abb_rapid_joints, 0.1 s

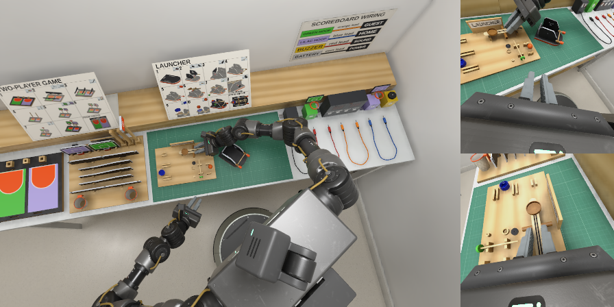R joints 39 28 -67 73 -26 -7 -136, 594 -93 41, 42 64 -64, 84 -55 0, 17. L joints 42 46 -90 120 -12 -26 -129, 387 70 132, 30 -73 -61, -93 -37 -1, 14. Torso joints 903. Base. Camera 177 57 1385, 21 -19 -96, -67 -74 0
T_ROB_R: MoveAbsJ [39.5,27.7,-67.3,72.8,-26.0,-6.9,-136.2], vmax, fine, tool0;
T_ROB_R: g_MoveTo 16.8;
T_ROB_L: MoveAbsJ [42.4,45.8,-90.3,120.4,-12.1,-25.9,-129.3], vmax, fine, tool0;
T_ROB_L: g_MoveTo 13.7;
Set_torso [902.7];
Set_base [0.0,0.0,0.0];

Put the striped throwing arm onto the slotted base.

T_ROB_R: MoveAbsJ [39.3,31.7,-65.3,83.1,-28.2,-14.3,-129.8], vmax, fine, tool0;
T_ROB_R: g_MoveTo 0.0;
T_ROB_L: MoveAbsJ [42.3,45.8,-90.3,120.4,-12.1,-26.0,-129.3], vmax, fine, tool0;
Set_base [0.1,0.0,0.0];
